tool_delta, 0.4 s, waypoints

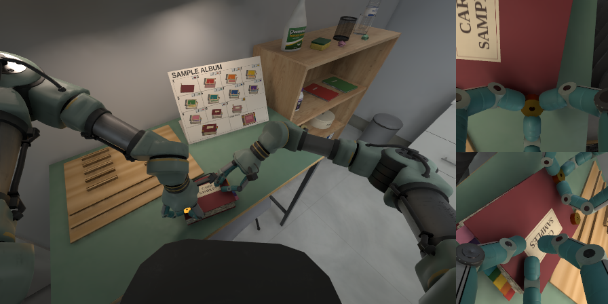R -21 495 324, -71 64 -30, -63 -39 68, 16, tips 0 -16 146, 14 8 147, -14 8 147. L -122 512 239, -1 100 0, 84 1 -54, 17, tips 0 17 131, 14 -8 131, -14 -8 131. Base. Camera 560, 0 73 69, 100 0 0

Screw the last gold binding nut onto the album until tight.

R496497503500499500507t500491504i500500500m500500500 L500500500500500610485t500496498i494503496m507503496 B500500500
